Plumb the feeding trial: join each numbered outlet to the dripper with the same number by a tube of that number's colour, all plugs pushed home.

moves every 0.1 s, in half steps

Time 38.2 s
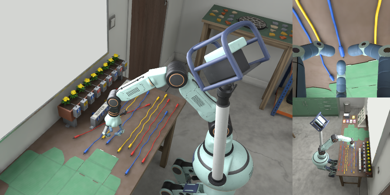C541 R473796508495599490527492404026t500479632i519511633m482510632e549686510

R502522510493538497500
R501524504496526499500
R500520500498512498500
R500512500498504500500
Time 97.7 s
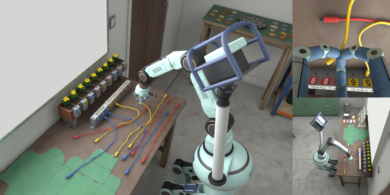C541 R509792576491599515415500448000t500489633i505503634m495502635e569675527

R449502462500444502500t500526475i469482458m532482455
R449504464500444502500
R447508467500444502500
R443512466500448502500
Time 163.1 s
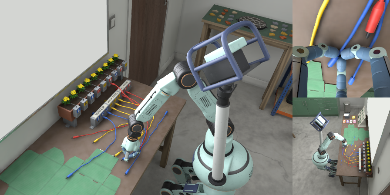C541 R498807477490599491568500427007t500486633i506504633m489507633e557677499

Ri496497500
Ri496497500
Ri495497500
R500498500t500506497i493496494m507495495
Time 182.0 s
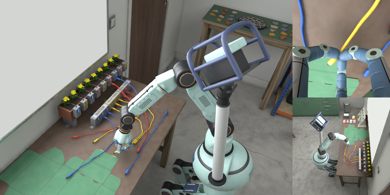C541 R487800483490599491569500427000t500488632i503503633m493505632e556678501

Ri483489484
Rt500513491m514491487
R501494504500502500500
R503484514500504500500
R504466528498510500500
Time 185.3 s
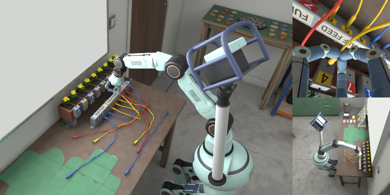C541 R467778579479597509461500408000t500489633i503503633m493505633e553690532

R493504497508508517500
R495504497507506515500
R494504499507504511500
R492504502
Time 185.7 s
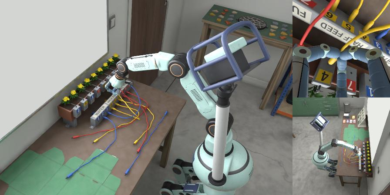C541 R466779579470594515457500410000t500489633i503503633m493505633e555686530

R490504502
R490504502
R492504502
R493504504
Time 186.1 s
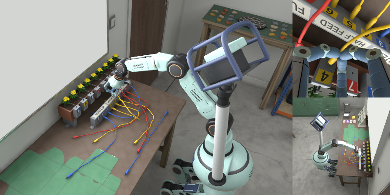C541 R464780579469594515457500410000t500489633i503503633m493505633e554688531

R493502504500500502500
R493500504501500504500
R491496506501500506500t500515489i480487481m516489484
R489496507503500505500t500517486i477486476m519488480
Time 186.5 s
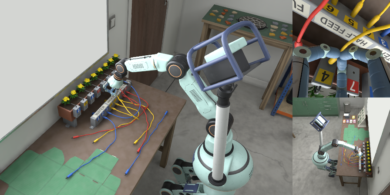C541 R462780580467593516456500410000t500489633i503503633m493505633e554688531

R487498507503500503500t500520484i475484472m522486476
R485498507503500505500t500522481i473483467m524485472
R483498508503500505500t500524478i471482462m526484467
R482496510503500505500t500525476i469481457m528482463
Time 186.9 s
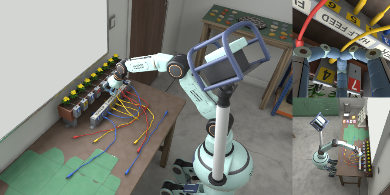C541 R461780581465592518456500410000t500490633i503503633m493505632e554688531

R483498508t500525476i469481458
hold
hold
R495498503t500525477i470481459m527483464
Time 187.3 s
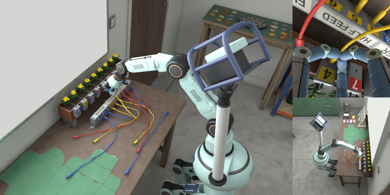C541 R461780581464592518456500410000t500490632i503503633m494505632e554688531

R504500499t500518484i477486472m521487475
R505500497t500502495i497497491m504496492
R505500497500500498500t500490501i513506499m490504499
R507498496t500489500i517508499m488505500
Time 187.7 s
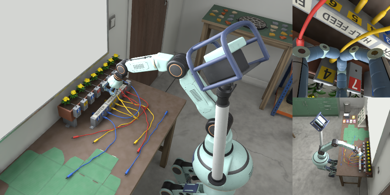C541 R461779581464591518456500410002t500487631i505503630m492505630e554687531

R509494494t500489501i518509502
R514486491t500495500i510505502
R521478483500498500500t500499500i502501501
R533468464500490498500t500501500
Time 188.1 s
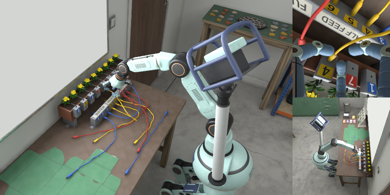C541 R465777579464591518456500410028t500478632i520511633m482510632e557684529

R543462443499482496500
R548462422499472494500
R550466403496464493500
R548476393496458493500
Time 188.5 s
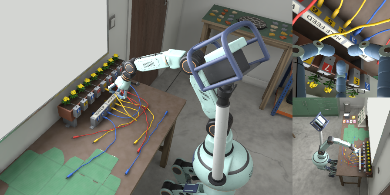C541 R475769562464593510475501403027t500478633i519511633m481510632e568673521

R544484386498454490500
R541490380497452488500
R539496379499450488500
R537502379500450490500
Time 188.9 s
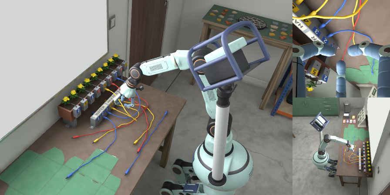C541 R484766536469595498510502401027t500478633i519511633m481510632e578666513

R534508378500452490500
R534512378500452490500
R532518376502450489500
R528524379502452491500
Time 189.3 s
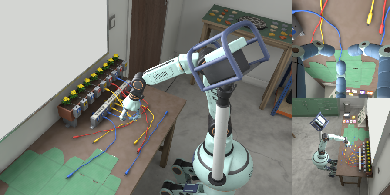C541 R492768509478597491545501411027t500478633i519511633m481510632e581664508

R528534379502452491500
R525542384505452493500
R522552387505452493500
R519564393505458493500
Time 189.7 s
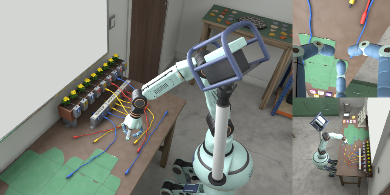C541 R498777484487599488574501433027t500478633i519511633m481510632e577666503

R515574402503466495500
R511580420502476498500
R507578439500486498500
R503570458
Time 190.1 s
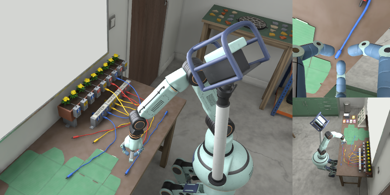C541 R501794466493599489585500448027t500478633i519511633m481510632e565672496

R501554475
R499536486
R499520494
R500508498
